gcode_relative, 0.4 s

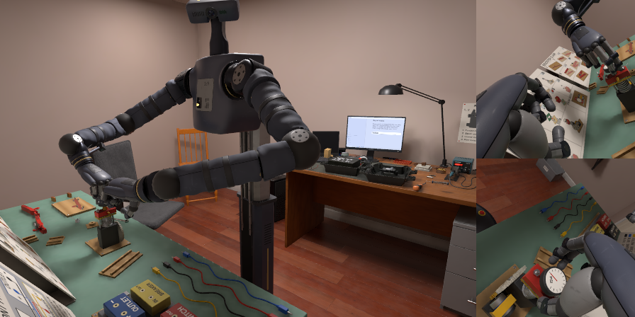R 489 -56 1016, 1 0 -100, -52 85 0, 47, tips 15 15 125, 24 78 126, 7 78 126, -10 41 66, -21 39 60. L 497 183 1073, 28 -49 -82, -41 71 -57, 11, tips 18 -28 106, 18 -66 108, 7 -43 75, -10 -40 66, -21 -39 60. Base. Camera 637 978 1383, -54 -81 -23, -83 56 -2

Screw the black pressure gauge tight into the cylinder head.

T1 G91 G1 X0.6 Y-0.8 Z0.0 A0.4 B0.0 C29.6 S32.2
T1 M100 (thumb) -0.7 6.2 0.1
T1 M100 (index) -0.8 -8.3 0.1
T1 M100 (middle) 0.0 -10.1 0.1
T2 G91 G1 X0.0 Y0.0 Z0.0 A0.0 B0.0 C0.0 S11.0
